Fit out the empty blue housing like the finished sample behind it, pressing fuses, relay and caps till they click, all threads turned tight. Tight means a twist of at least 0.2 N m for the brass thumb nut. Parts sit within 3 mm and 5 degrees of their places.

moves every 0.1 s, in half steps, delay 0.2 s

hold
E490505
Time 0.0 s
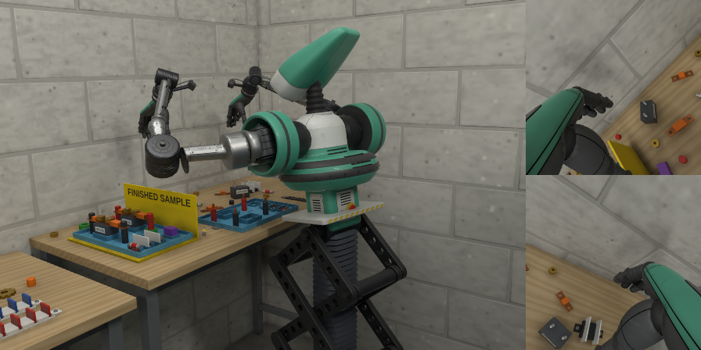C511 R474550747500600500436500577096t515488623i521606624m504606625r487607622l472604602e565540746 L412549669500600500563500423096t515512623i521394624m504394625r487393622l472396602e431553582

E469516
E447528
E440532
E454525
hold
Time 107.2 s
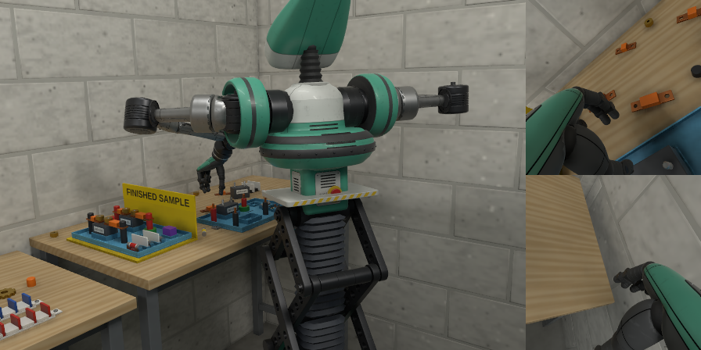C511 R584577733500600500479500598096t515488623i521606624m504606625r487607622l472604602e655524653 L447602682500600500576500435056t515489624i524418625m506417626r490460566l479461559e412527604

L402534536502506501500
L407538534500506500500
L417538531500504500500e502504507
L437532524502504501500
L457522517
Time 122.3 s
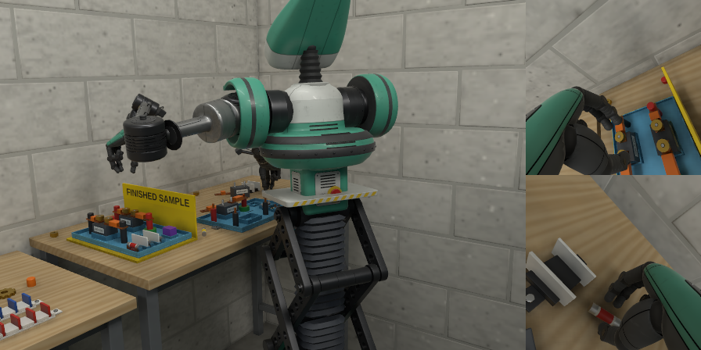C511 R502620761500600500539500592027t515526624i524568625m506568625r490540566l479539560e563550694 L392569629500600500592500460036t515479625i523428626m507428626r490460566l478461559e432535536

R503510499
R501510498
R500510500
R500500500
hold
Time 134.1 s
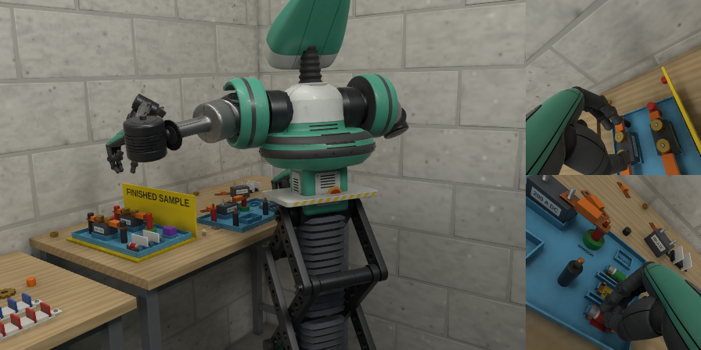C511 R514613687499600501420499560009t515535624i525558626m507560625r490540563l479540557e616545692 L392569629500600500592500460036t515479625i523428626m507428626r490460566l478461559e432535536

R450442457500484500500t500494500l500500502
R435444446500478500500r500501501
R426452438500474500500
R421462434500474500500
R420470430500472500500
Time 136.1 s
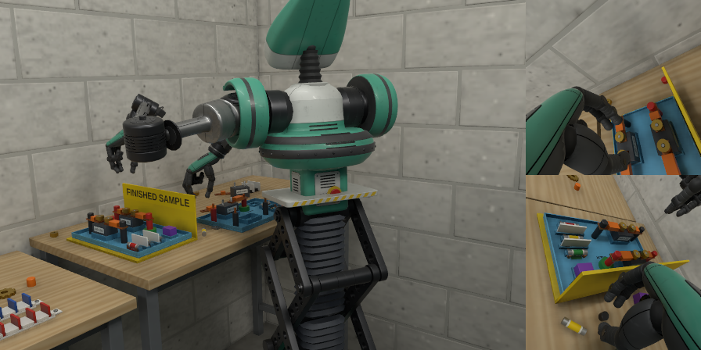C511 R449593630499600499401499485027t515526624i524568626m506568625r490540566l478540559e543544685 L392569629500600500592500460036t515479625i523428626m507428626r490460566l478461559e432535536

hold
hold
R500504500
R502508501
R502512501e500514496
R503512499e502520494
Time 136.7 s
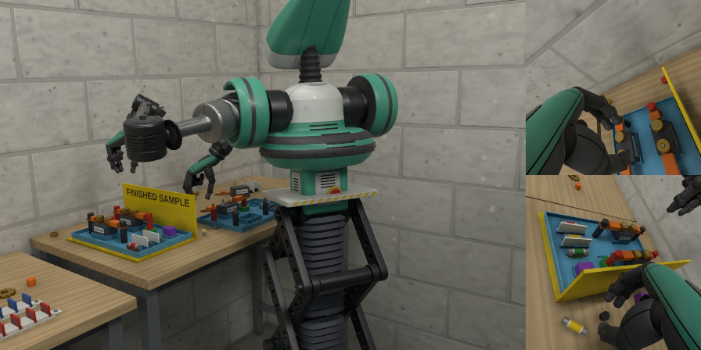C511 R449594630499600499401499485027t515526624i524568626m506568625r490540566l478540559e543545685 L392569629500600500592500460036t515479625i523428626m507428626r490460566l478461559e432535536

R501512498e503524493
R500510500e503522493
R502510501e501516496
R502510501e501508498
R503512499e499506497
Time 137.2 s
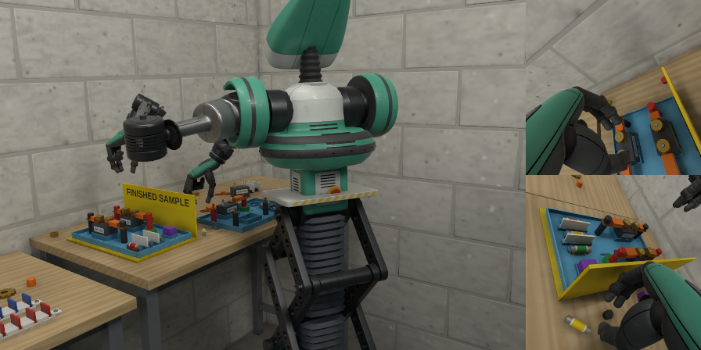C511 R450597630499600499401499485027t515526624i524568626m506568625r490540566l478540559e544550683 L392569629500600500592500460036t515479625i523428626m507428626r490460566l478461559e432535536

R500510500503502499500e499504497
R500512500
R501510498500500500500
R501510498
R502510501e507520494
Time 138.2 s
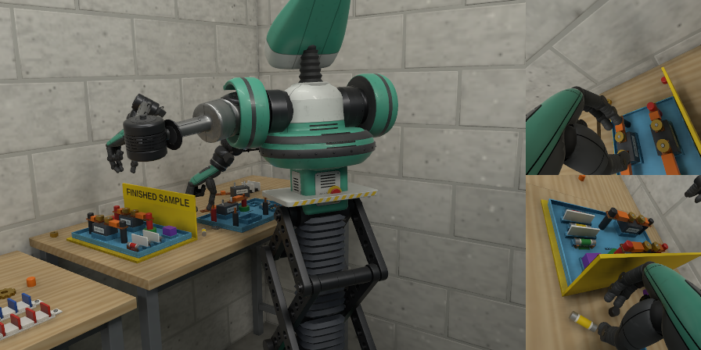C511 R450603630499600499401499486027t515526624i524568626m506568625r490540566l478540559e546557681 L393569629500600500592500460036t515479625i523428626m507428626r490460566l478461559e432535536

R502510501
R502510501
R501510498
R501510498
R500512500
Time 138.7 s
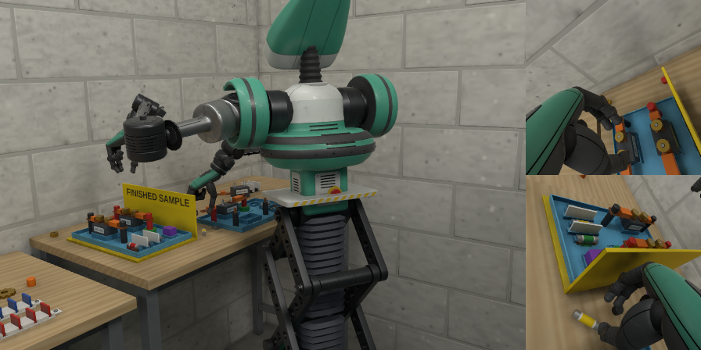C511 R450606629499600499401499486027t515526624i524568626m506568625r490540566l478540559e546558681 L393569629500600500592500460036t515479625i523428626m507428626r490460566l478461559e432535536

R502512501
R502510501
R501510498e503512493
R501512498e504520489
R502512501e506522490
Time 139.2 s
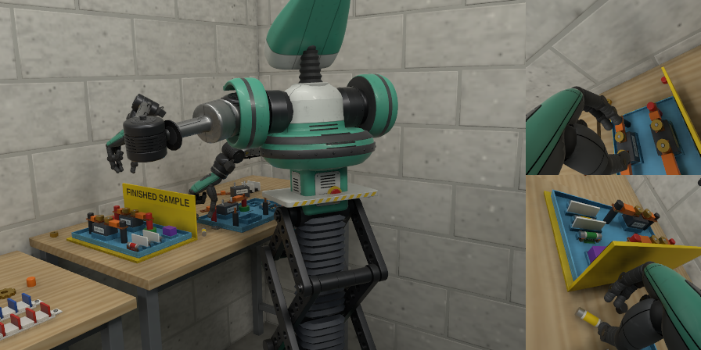C511 R450609629499600499401499486027t515526624i524568626m506568625r490540566l478540559e547559680 L392569629500600500592500460036t515479625i523428626m507428626r490460566l478461559e432535536

R502512501e506522491
R500510500500502500500e503514493
R501510498e500508494
R501510498
R503510499
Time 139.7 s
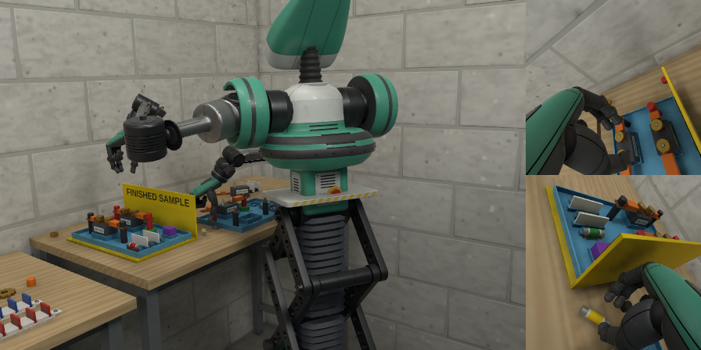C511 R450612629499600499401499487027t515526624i524568626m506568625r490540566l478540559e548564678 L392569629500600500592500460036t515479625i523428626m507428626r490460566l478461559e432535536

R502510501
R500510500
R500512500
R501510498
R502510501
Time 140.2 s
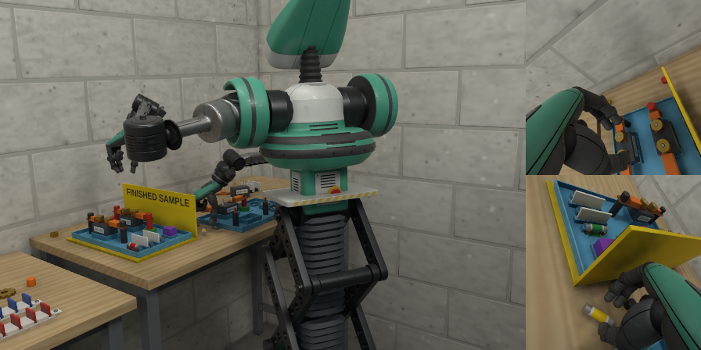C511 R451615629499600499401499487027t515526624i524568626m506568625r490540566l478540559e548565678 L392569629500600500592500460036t515479625i523428626m507428626r490460566l478461559e432535536

R502512501
R500512500
R500510500
R501510498502500501500e501512492
R500510500e504520489
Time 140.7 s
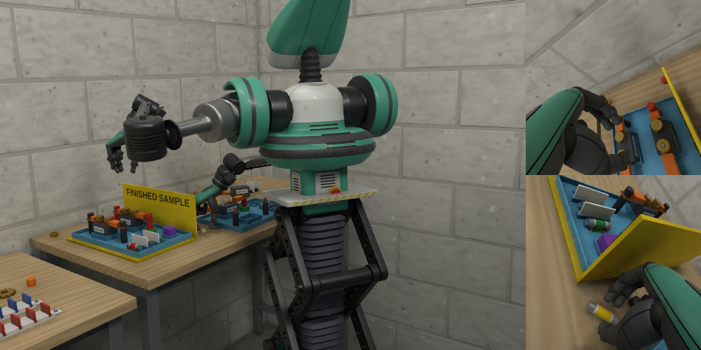C511 R451618629499600499401499487027t515526624i524568626m506568625r490540566l478540559e548566677 L392569629500600500592500460036t515479625i523428626m507428626r490460566l478461559e432535536

R500510500e505520487
R500512500e507518488
R500512500e504512491
R502510501
R502500501
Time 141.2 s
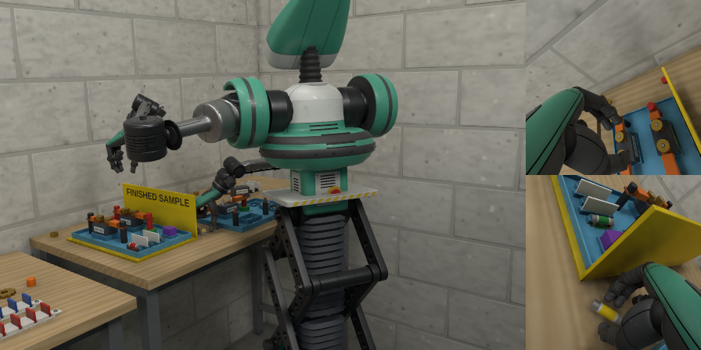C511 R450621629499600500401499487027t515526624i523567626m506568625r490540566l478540559e550570674 L393569629500600500592500460036t515479625i523428626m507428626r490460566l478461559e432535536

hold
R500500500
hold
Ri500500499
hold
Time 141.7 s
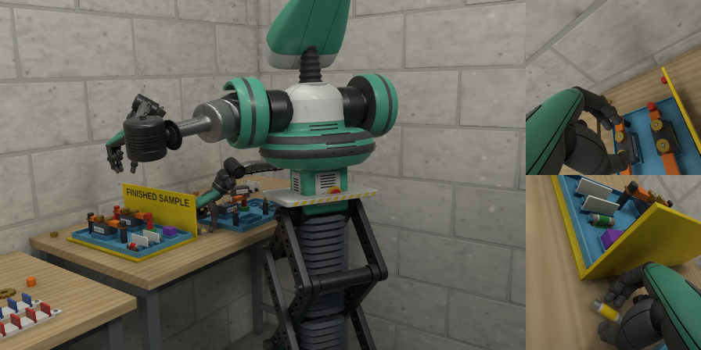C511 R451621629499600500401499487027t515526624i524568625m506568625r490540566l478540559e550570674 L393569629500600500592500460036t515479625i523428626m507428626r490460566l478461559e432535536

Rt500503501i500495500m500497501
Rt500504500i500497500m500496500
Ri500496500m500496500
R500500500t500506500i500495500m500495500
Rt500504500i500496500m500495500
Rt500504500i500496500m500495500
Rt500505500i500495500m500495500
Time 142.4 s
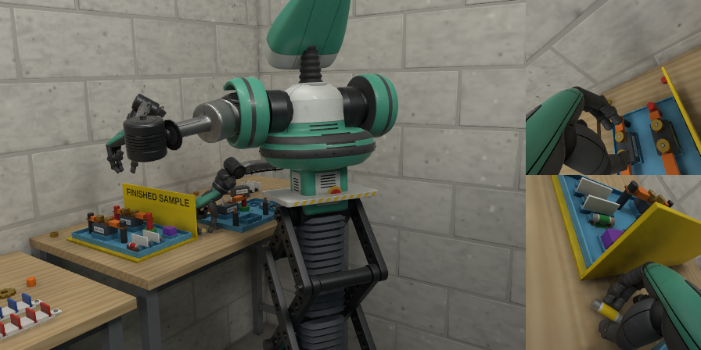C511 R451621629499600500401499487016t515531624i524562625m506563625r490540566l478540559e550570674 L393569629500600500592500460036t515479625i523428626m507428626r490460566l478461559e432535536

Rt500505500m500495500
Rt500502500i500499500m500499500
Rt500507497i499498498m500498498r500500499
Rt501513496i499495498m500495497r500500497l501500498
Rt501515495i499494498m500493497
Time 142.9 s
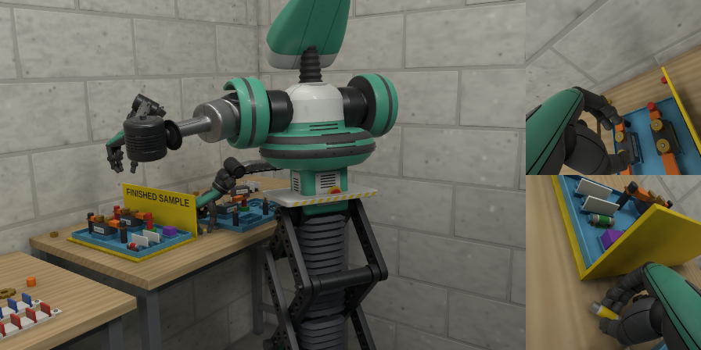C511 R451621629499600500401499487011t515533625i524558625m506559626r490540566l478540559e550570674 L392569629500600500592500460036t515479625i523428626m507428626r490460566l478461559e432535536

Rr500500497l501500497
Rt501514495i499493497r500500497
Rm499493497l500500498
Rr500500497l500500498
R500502500
Ri498493498r500501497l500501498
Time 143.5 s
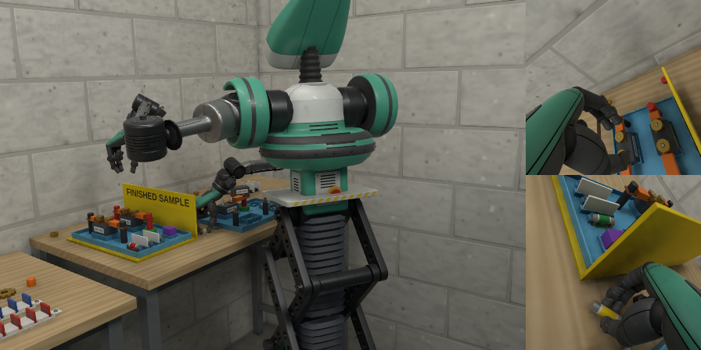C511 R451621629499600500401499487009t515534624i524558625m506558625r491540559l479540554e550570674 L393569629500600500592500460036t515479625i523428626m507428626r490460566l478461559e432535536

hold
R500502500l500501498
R500496500r499501498l500501498
R500476500
R500450500
R498424499r500502499
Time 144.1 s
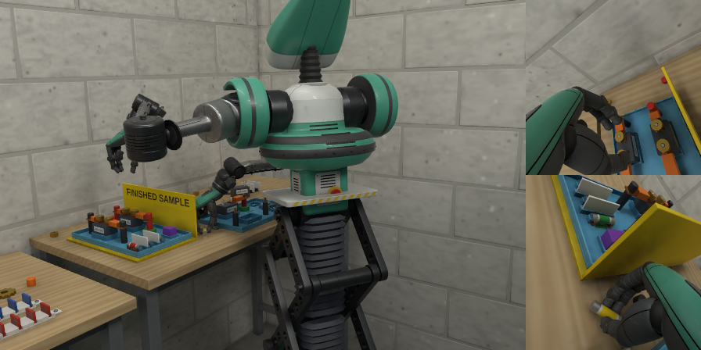C511 R451619629499600500401499487009t515534624i523558625m506558625r490541556l478542551e550569675 L392569629500600500592500460036t515479625i523428626m507428626r490460566l478461559e432535536

R500408500
R500396500e479440526
R507400509498504499500e485420539
R528428533498512499500e512434546
R550462559501520498500
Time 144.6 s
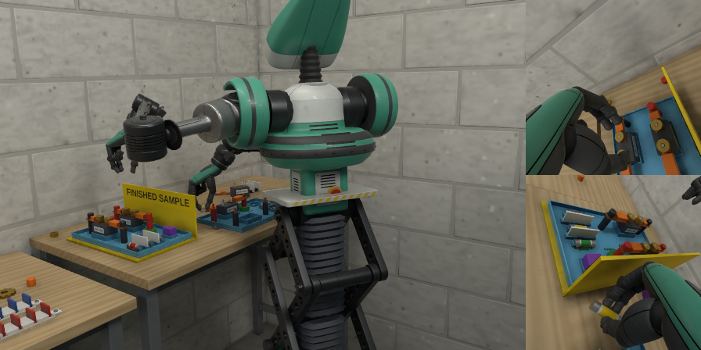C511 R452594630499600500401499489009t515534624i523558625m506558625r490543556l478542551e546556682 L392569629500600500592500460036t515479625i523428626m507428626r490460566l478461559e432535536

R566490573501526498500
R572508580500528500500
R573518581498528499500e591514532
R573520581499528497500e591514525
R573518581501528498500
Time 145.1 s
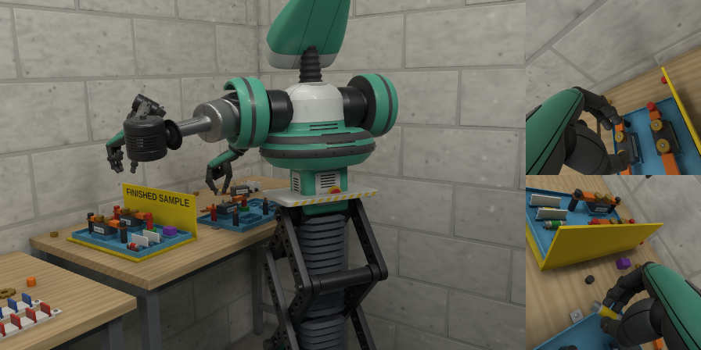C511 R469593650499600499401499513009t515534624i523558625m506558625r490543556l478542551e564553693 L393569629500600500592500460036t515479625i523428626m507428626r490460566l478461559e432535536

R573518581501528498500
R572516580501528498500
R572516580500528500500
R572516580500528500500
R572520580501528498500
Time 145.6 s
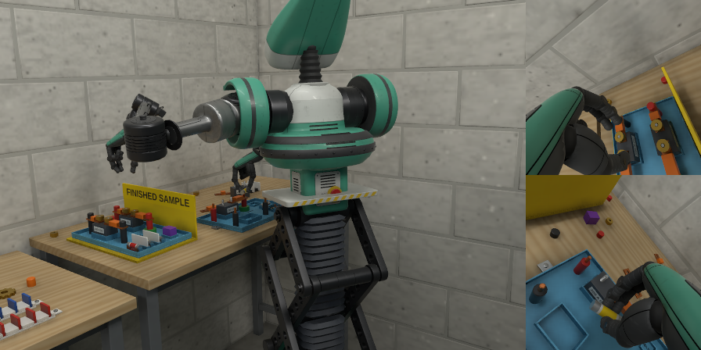C511 R488598671499600500407499538009t515534624i523558625m506558625r490543556l478542551e588553696 L392569629500600500592500460036t515479625i523428626m507428626r490460566l478461559e432535536

R570528577499528497500
R566538571499526497500
R556550561500522500500
R544556546500516500500
R529548531501510498500
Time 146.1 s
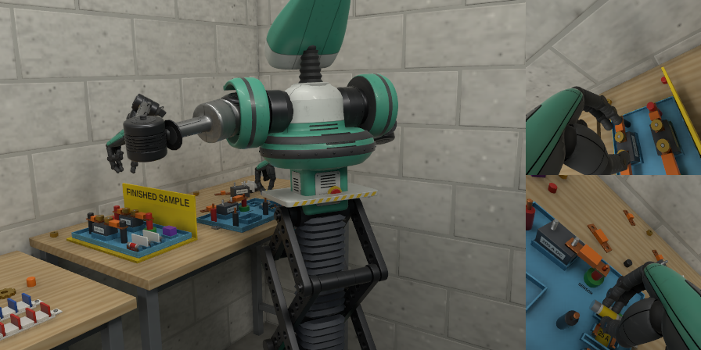C511 R504606689500600499417500556009t515534624i523558625m506558625r490543556l478542551e609553693 L393569629500600500592500460036t515479625i523428626m507428626r490460566l478461559e432535536

R517532517501506498500
R508516507502504501500
hold
hold
hold
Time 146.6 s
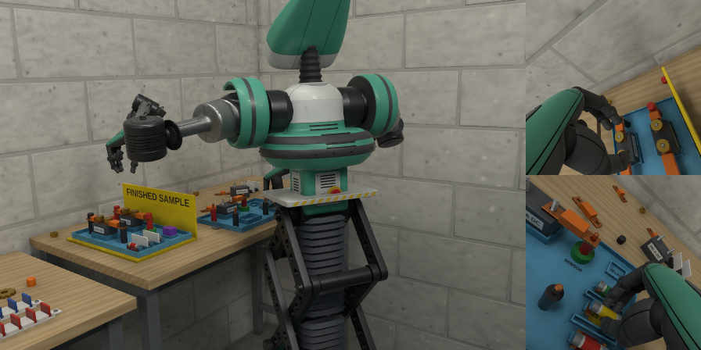C511 R508614693499600500421500561009t515534624i523558625m506558625r490543556l478542551e613554690 L392569629500600500592500460036t515479625i523428626m507428626r490460566l478461559e432535536

hold
hold
R497498501
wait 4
R502504501
R501508503501498498500
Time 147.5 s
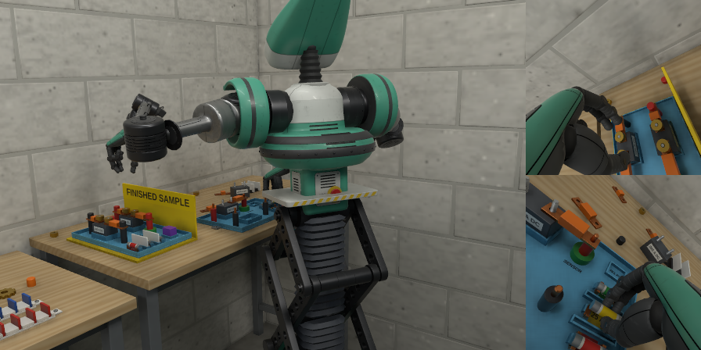C511 R508614693499600500421500561009t515534624i523558625m506558625r490543556l478542551e612554690 L393569629500600500592500460036t515479625i523428626m507428626r490460566l478461559e432535536

R501508503
R499506502
R499508502
R500508500
R500508500
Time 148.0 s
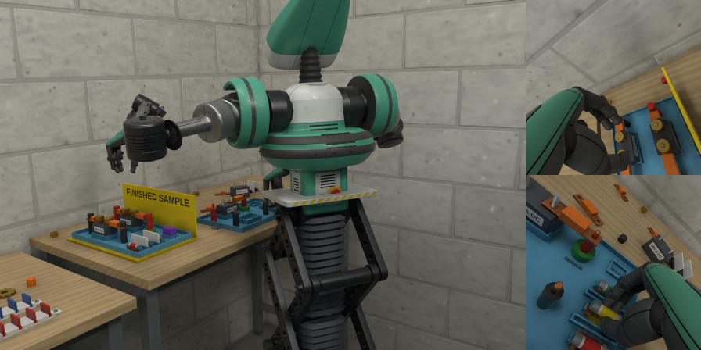C511 R508616694500600500420500560009t515534624i523558625m506558625r490543556l478542551e612555690 L392569629500600500592500460036t515479625i523428626m507428626r490460566l478461559e432535536

R500506500
R501506498
R501506498
hold
hold
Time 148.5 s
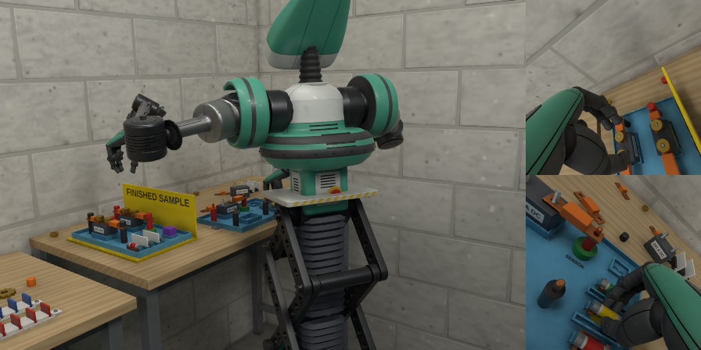C511 R508617694500600500420500560009t515534624i523558625m506558625r490543556l478542551e612556690 L393569629500600500592500460036t515479625i523428626m507428626r490460566l478461559e432535536

R500500500
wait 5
Rt500508498i500496499m500496498
Rt500501500i500499500m500499500
Rt500499500i500501500m500501500
Rt500499500i500502500m500502500
Rt500498500i500502500m500502500
Rt500497500i500503500m500503500
Rt500496500m500503500
R500500500t500496500i500503500
Rt500498500
Rt500501500
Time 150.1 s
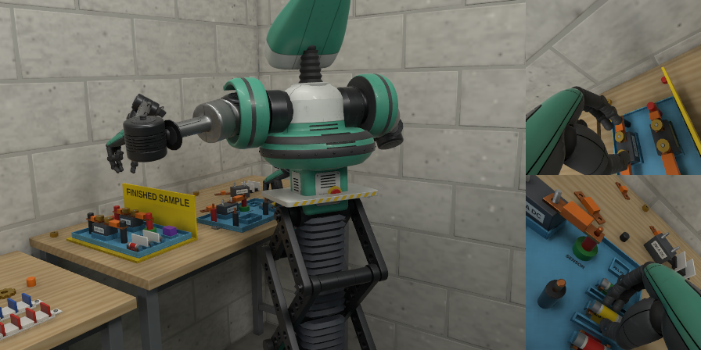C511 R508617694500600500420500560018t515529624i523562625m506563625r490543556l478542551e612556690 L393569629500600500592500460036t515479625i523428626m507428626r490460566l478461559e432535536

Ri499502500
hold
R500496500
R501488498
R499480497i501500500m500501500r500499502l500499501
R497478497r500496503l501497503
R496484499t500499500r500498506l501498505
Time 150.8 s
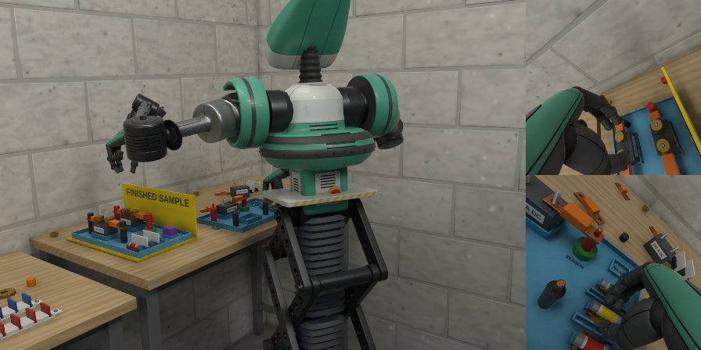C511 R508615693500600500420500560019t515530624i523564625m506563625r490543556l478541551e612555690 L393569629500600500592500460036t515479625i523428626m507428626r490460566l478461559e432535536

R498492499r500499504
Rr500500503l500500502
Rr500500502l500500502
Rr500500502
Rt500505500i500496500m500495500r500500504l500500503
R502498501
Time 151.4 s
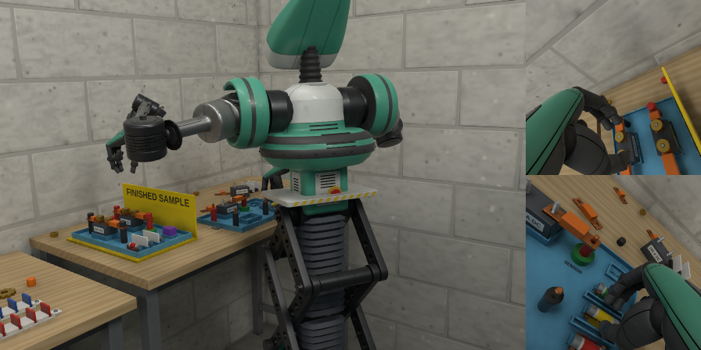C511 R507613693500600500420500560020t515529624i523564625m506564625r490540563l479539557e612554691 L393569629500600500592500460036t515479625i523428626m507428626r490460566l478461559e432535536

R501498503t500505500i500496500m500495500
Rt500504500i500496500m500495500
R500500500t500504500i500496500m500495500
Rt500504500i500496500m500495500
Rt500504500i500495500m500495500
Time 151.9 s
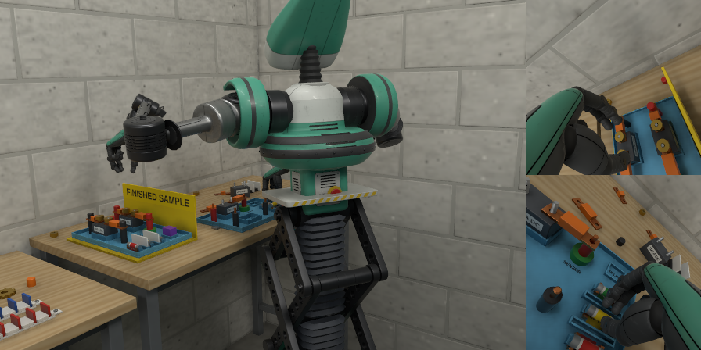C511 R507613694500600500420500560006t515536624i523558625m506556626r490540566l478539559e612554691 L393569629500600500592500460036t515479625i523428626m507428626r490460566l478461559e432535536

Rt500504500i500495500m500496500
R500502500t500505500i500495500
R500508500t500503499i500498499m500498499
R500514500t501508498i499496499m500496498r500500498l501500499
R500516500t501512496i499495498m500494497r500500497l501500497
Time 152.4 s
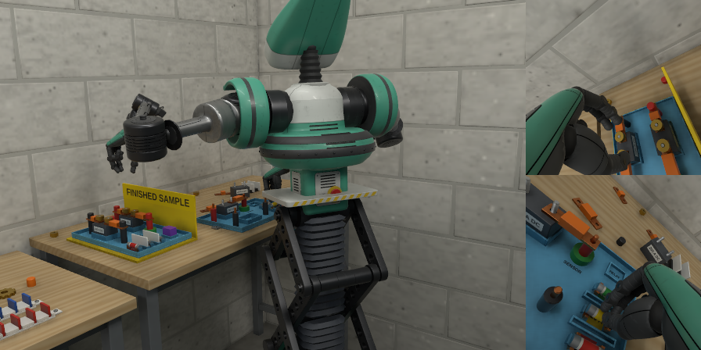C511 R507614693500600500420500560000t515541624i524552625m506551625r490540566l478539559e612554691 L392569629500600500592500460036t515479625i523428626m507428626r490460566l478461559e432535536

R503520499t500505498i499498499m500496499
R503524497t500506498i499497499r500500497l501500497
R503524497r500500497
Rr500501498l500501498
Rm500496499
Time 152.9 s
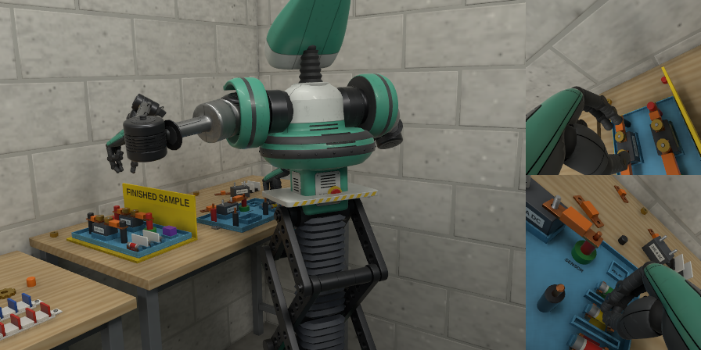C511 R507616694500600501420499560000t515542624i523551625m506550625r491540561l479539555e611555690 L393569629500600500592500460036t515479625i523428626m507428626r490460566l478461559e432535536

Rr499501499
hold
R503514497t500504498i500500499m500499499
R503502499500500500500t500491501i501512502m501512502r500500502l500500502
R499486502t500475501i503525501m502527502r500499505l501498503
R494470509499502502500t500469500i501526500m500527500l501498503
R485460522499506502500i499521499m499522499r500499503l500499503
R472462543500512500500t500488499m498511499r500500502
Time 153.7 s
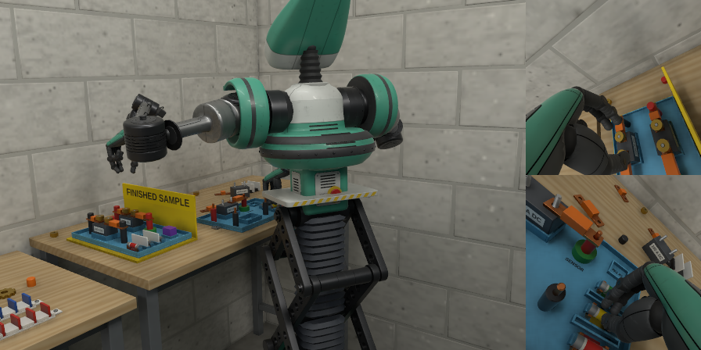C511 R507614694500600501420499560026t515527625i525568627m508568627r490540563l479539557e611555691 L392569629500600500592500460036t515479625i523428626m507428626r490460566l478461559e432535536

R460464564500516500500
R453466576500520500500
R450466581500522500500
R450464581500522500500
R450462581500520500500
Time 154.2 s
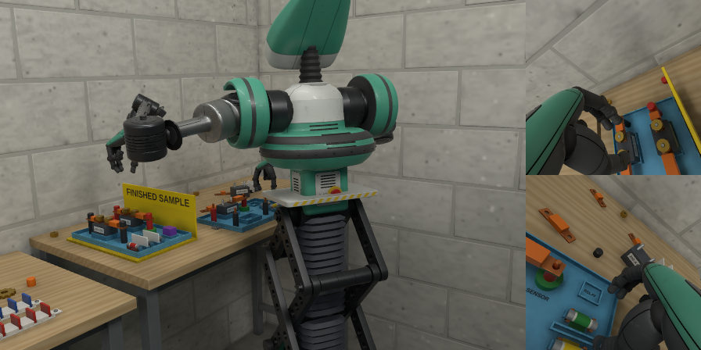C511 R498605708500600500429499571059t515510624i524583626m506583625r490540566l478539559e600552695 L392569629500600500592500460036t515479625i523428626m507428626r490460566l478461559e432535536

R453466580500520500500
R450472581499522502500
R450486583499522502500
R451500580502522501500
R457514571502520501500
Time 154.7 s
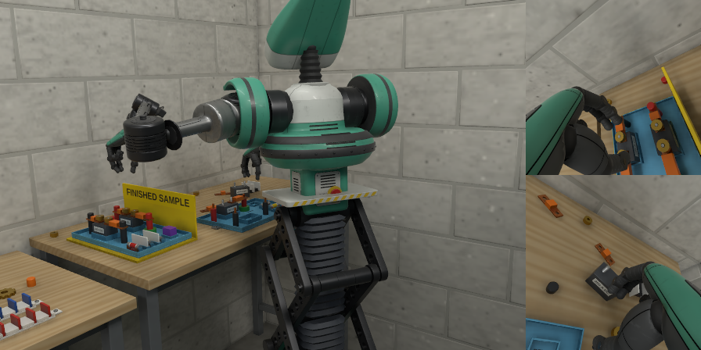C511 R484597730500600499444501583059t515510624i524583626m506584625r490540566l478539559e582548698 L393569629500600500592500460036t515479625i523428626m507428626r490460566l478461559e432535536

R465522557502516501500
R475522542502510501500
R485516526502506501500
hold
hold
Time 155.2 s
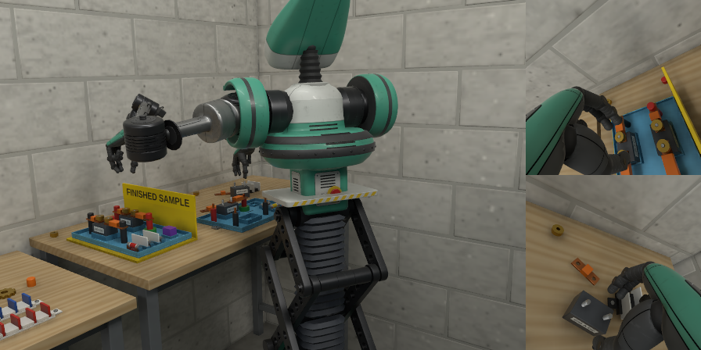C511 R475601745500600498456501590059t515510624i524583626m506584625r490540566l478539559e567547696 L392569629500600500592500460036t515479625i523428626m507428626r490460566l478461559e432535536

hold
hold
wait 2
R501500503
hold
R500500500
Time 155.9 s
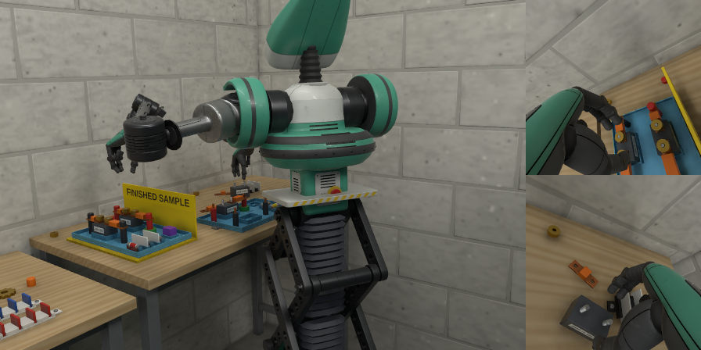C511 R474601746499600499457500590059t515510624i524583626m506584625r490540566l478539559e567547696 L392569629500600500592500460036t515479625i523428626m507428626r490460566l478461559e432535536

hold
R501502498
R498514499
R496530499
R493536497
R495536496502502501500
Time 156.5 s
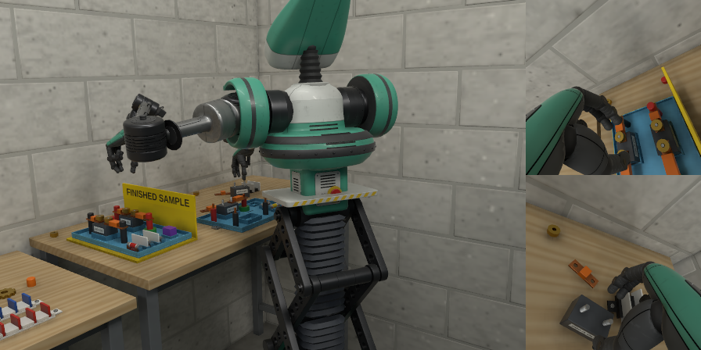C511 R474603746499600499457501590059t515510624i524583626m506584625r490540566l478539559e566548695 L393569629500600500592500460036t515479625i523428626m507428626r490460566l478461559e432535536

R497532497
R498530499
R500528500
R500526500
R502516501
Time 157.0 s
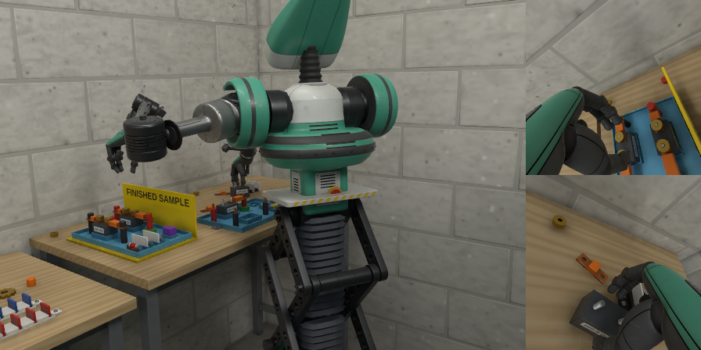C511 R473612746499600500458500591059t515510624i524583626m506584625r490540566l478539559e564551693 L392569629500600500592500460036t515479625i523428626m507428626r490460566l478461559e432535536

hold
hold
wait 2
Rt500504500i500498500m500498500
Rt500507500i500496500m500495500
Ri500496500
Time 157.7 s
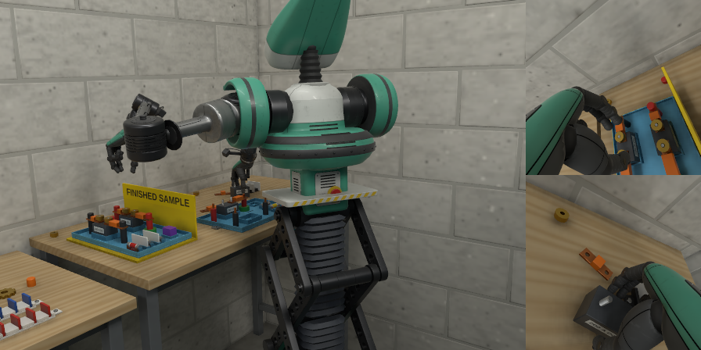C511 R473615746499600500458500591056t515511624i524582626m506583625r490540566l478539559e563552693 L392569629500600500592500460036t515479625i523428626m507428626r490460566l478461559e432535536

Rt500505500i500495500m500495500
Rt500504500i500495500m500495500
Ri500494500m500495500
Rt500503500i500494500m500495500
Rt500504500i500499500m501500500
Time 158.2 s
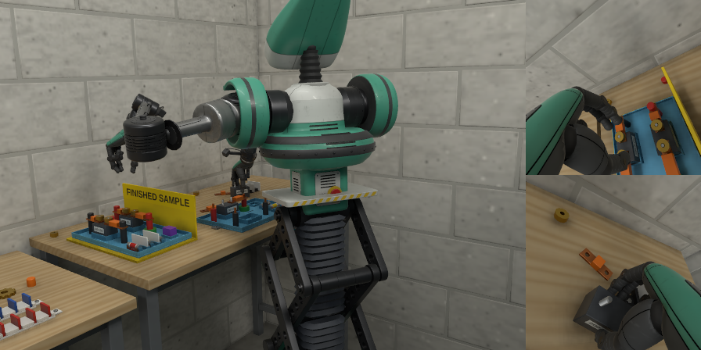C511 R473615746499600500458500591042t515518624i524575626m506575625r490540566l478539559e563552693 L392569629500600500592500460036t515479625i523428626m507428626r490460566l478461559e432535536

Rt500512498i500494498m500495498r500500499
Rt502526493i499487497m500488496r500500497l501501498
Rt504537487i498480495m499481494
Rm499482494r500500497l501501497
Rt504537487i498479495m499481494r500500497
Rr500500497l500500498
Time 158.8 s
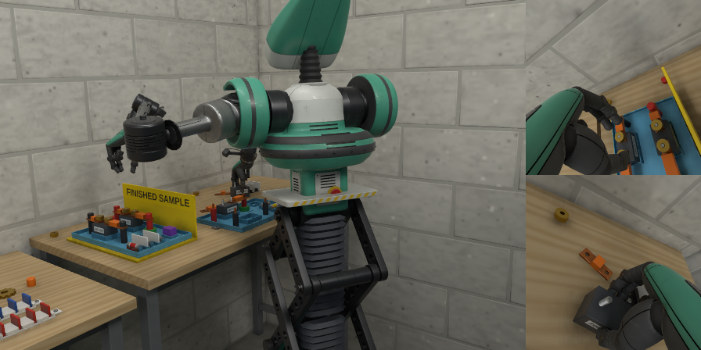C511 R473615746499600500458500591038t515521624i524573625m507574625r490540563l479539557e563552693 L392569629500600500592500460036t515479625i523428626m507428626r490460566l478461559e432535536

Rr500500497l500500498
hold
R501498498r500501497l500501498
R502486490500498500500
R503470477500496500500m499481493r500501498l500501498
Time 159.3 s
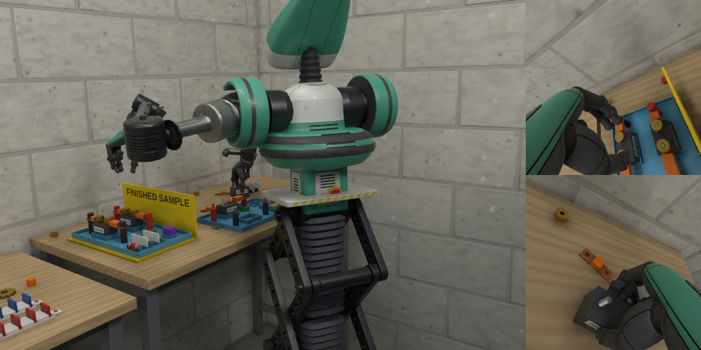C511 R473615745499600500458500591038t515521624i524573626m507574625r490540559l478540553e563552693 L392569629500600500592500460036t515479625i523428626m507428626r490460566l478461559e432535536

R506458453500492500500e534498511
R508454426500488500500r500501499l500501498
R513456408500486500500
R513454402498486499500
R514456400498484499500r499501499
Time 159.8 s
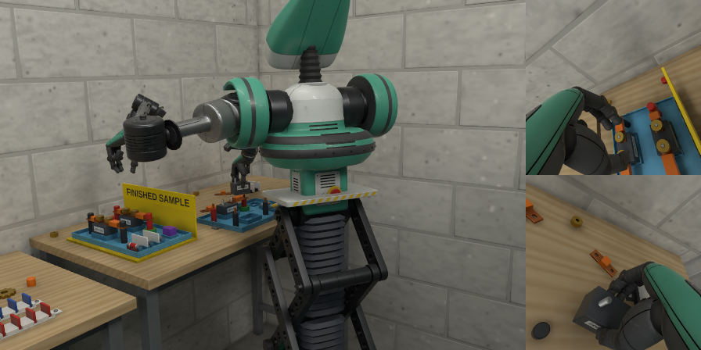C511 R475606731499600500450499587038t515520624i524573626m507573625r490542557l478542551e573551696 L392569629500600500592500460036t515479625i523428626m507428626r490460566l478461559e432535536

R513458397498484499500
R513460396498484499500
R513462396498484499500e514500501
R514470394498482499500
R513480391498482499500
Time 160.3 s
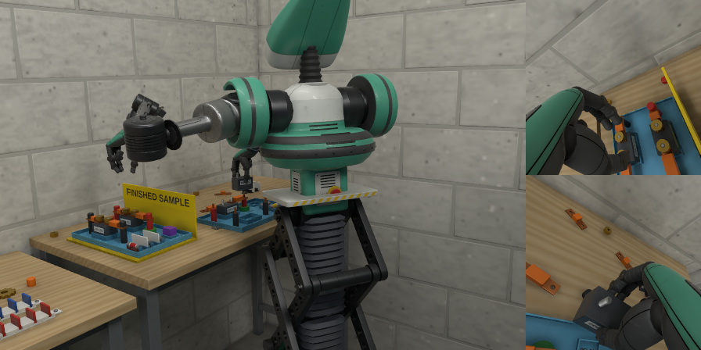C511 R479595702499600500438499578038t515520624i524573626m507573625r489542556l478542551e580550697 L392569629500600500592500460036t515479625i523428626m507428626r490460566l478461559e432535536

R515494392499484497500
R515506392499484497500
R514520394498482499500
R513532397500484500500e488532487
R513540406500486500500
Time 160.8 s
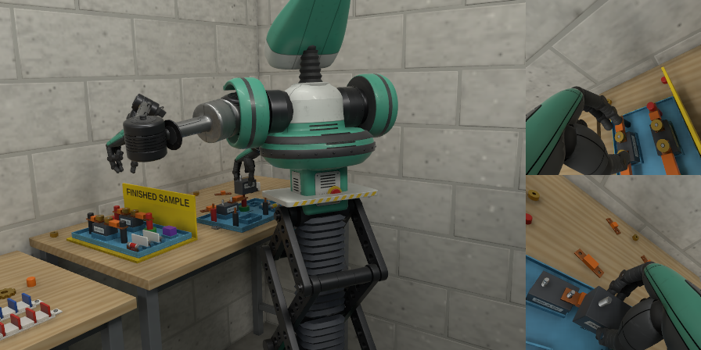C511 R483597674499600500426500568038t515520624i524573626m507573625r489542556l478542551e580552696 L392569629500600500592500460036t515479625i523428626m507428626r490460566l478461559e432535536

R511540418498486499500
R508532441498490499500
R505526461498494499500
R504514480
R500504494500498500500
